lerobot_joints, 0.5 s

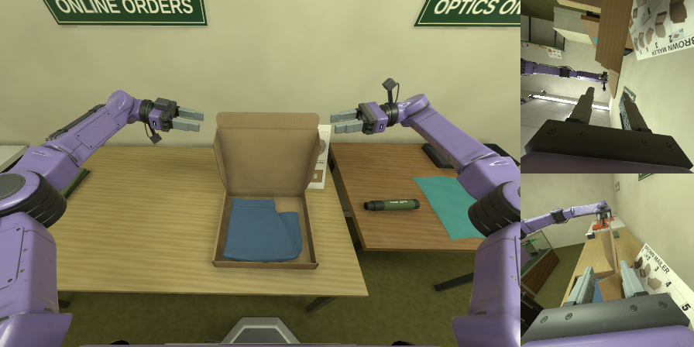R joints 94 46 84 51 140 102 -121, 633 -232 411, 2 98 -21, 100 -2 0, 46. L joints 96 40 79 48 28 -100 -60, 641 193 412, -2 -98 -21, 100 -2 0, 46. Torso joints 828. Base. Head 0 48. Camera 129 0 742, 67 0 -74, 0 -100 0
{"right_j1.pos": 93.9, "right_j2.pos": 45.7, "right_j3.pos": 84.2, "right_j4.pos": 50.5, "right_j5.pos": 140.4, "right_j6.pos": 101.6, "right_j7.pos": -121.0, "right_grip.pos": 49, "left_j1.pos": 96.3, "left_j2.pos": 40.2, "left_j3.pos": 78.6, "left_j4.pos": 48.2, "left_j5.pos": 27.5, "left_j6.pos": -100.3, "left_j7.pos": -60.1, "left_grip.pos": 49, "t1.pos": 828.2, "forward.pos": 0.0, "left.pos": 0.0, "turn_left.pos": 0.0, "pan.pos": 0.1, "tilt.pos": 48.1}

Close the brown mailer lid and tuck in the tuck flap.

{"right_j1.pos": 96.4, "right_j2.pos": 47.8, "right_j3.pos": 82.2, "right_j4.pos": 52.3, "right_j5.pos": 136.1, "right_j6.pos": 103.9, "right_j7.pos": -121.3, "right_grip.pos": 28, "left_j1.pos": 101.0, "left_j2.pos": 38.4, "left_j3.pos": 76.7, "left_j4.pos": 47.4, "left_j5.pos": 24.4, "left_j6.pos": -100.7, "left_j7.pos": -55.9, "left_grip.pos": 44, "t1.pos": 828.1, "forward.pos": 0.2, "left.pos": 0.0, "turn_left.pos": 0.0, "pan.pos": 0.1, "tilt.pos": 48.1}
